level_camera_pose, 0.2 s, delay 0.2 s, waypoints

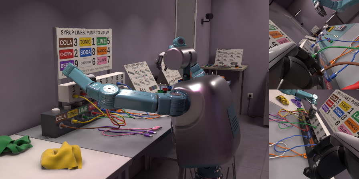R 189 233 2076, -15 98 -12, -88 -19 -44, 24, tips 15 27 124, 24 67 125, 7 66 125. L -234 323 1722, 18 90 39, -39 43 -81, 10, tips 14 -34 124, 22 -58 125, 6 -58 125. Base. Camera 520, 0 18 98, 100 0 0
R547558769485598488412481456024t500500500i500500500m500500500 L441581680518590539461543419010t500500500i500500500m500500500 B500500500

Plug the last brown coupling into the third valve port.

R547558769485598488413482455025t500499500 L441581681516591539460542419000t503473489i498514494m499513494
